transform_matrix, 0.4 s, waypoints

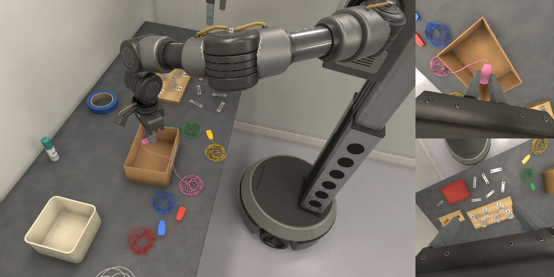R 510 89 332, 0 0 -100, 0 100 0, 110. L 545 514 123, 0 0 -100, 83 -56 0, 19. Camera 212 991 790, 20 -62 -76, -93 -37 6
right matrix: -1.000 0.000 0.000 0.510 0.000 1.000 -0.001 0.089 0.000 -0.001 -1.000 0.332; gripper: 0.110
left matrix: 0.564 0.826 0.001 0.545 0.826 -0.564 0.001 0.514 0.001 0.000 -1.000 0.123; gripper: 0.019

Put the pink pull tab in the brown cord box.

left matrix: 0.564 0.826 0.002 0.541 0.826 -0.564 0.001 0.514 0.002 0.001 -1.000 0.046; gripper: 0.000
